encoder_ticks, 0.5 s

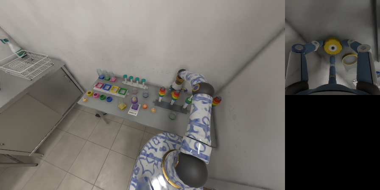R joints 6 71 26 55 -29 60 -102, 673 58 827, 0 0 -100, -51 86 0, 58, tips 0 -37 146, 31 18 147, -33 19 147. Torso joints 577. Base. Camera 10 174 1592, 56 19 -80, 32 -95 0
2120,2856,2349,2675,1716,2725,887,58,0,-37,146,31,18,147,-33,19,147,577,0,0,2048

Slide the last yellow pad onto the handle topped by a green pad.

2119,2866,2346,2671,1714,2716,887,35,0,-31,146,24,14,145,-27,15,147,577,0,0,2048
